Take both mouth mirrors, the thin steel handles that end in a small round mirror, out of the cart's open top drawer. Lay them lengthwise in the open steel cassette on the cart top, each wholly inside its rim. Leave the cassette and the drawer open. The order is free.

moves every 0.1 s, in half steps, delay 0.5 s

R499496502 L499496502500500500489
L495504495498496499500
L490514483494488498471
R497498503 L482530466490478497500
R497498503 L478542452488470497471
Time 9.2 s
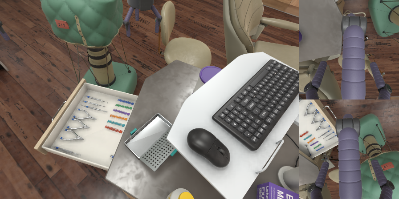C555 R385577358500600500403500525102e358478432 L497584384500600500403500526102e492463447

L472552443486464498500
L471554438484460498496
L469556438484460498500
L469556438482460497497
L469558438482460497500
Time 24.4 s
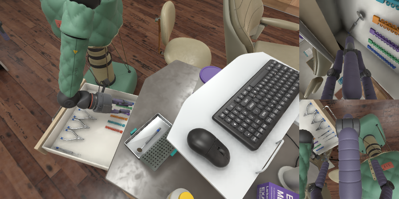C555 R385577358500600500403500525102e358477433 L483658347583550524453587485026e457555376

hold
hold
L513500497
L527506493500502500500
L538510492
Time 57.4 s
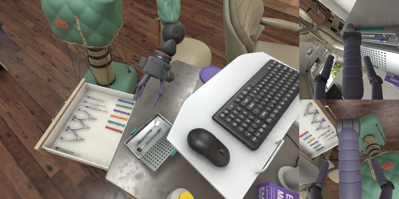C555 R385577358500600500403500525102e358478432 L500618331460567437558571540072e496518428

hold
hold
hold
hold
hold
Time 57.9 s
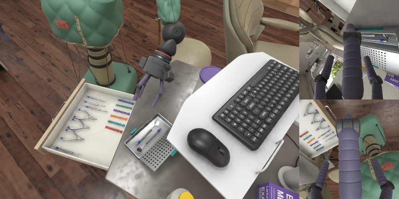C555 R385577358500600500403500525102e358478432 L500618331460567437558571540072e496518428

done
